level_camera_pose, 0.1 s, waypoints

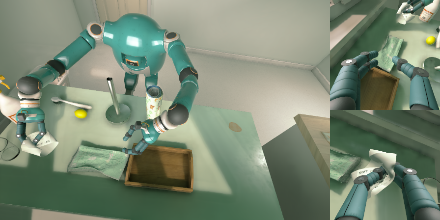R -485 622 259, 5 65 -76, -94 -22 -26, 0, tips 0 -3 146, 12 4 147, -12 5 147. L -92 551 241, -75 62 -21, -27 1 96, 31, tips 0 25 146, 12 -23 147, -12 -23 147. Camera 1511, 8 80 60, 100 -10 0
R379655315505565424406478474000t500500500i500500500m500500500 L477638310425562479473501596031t500500500i500500500m500500500

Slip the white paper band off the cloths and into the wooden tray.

R379650315505566425406478474000t500526484i500481490m500480490 L477633310425563479474500596031
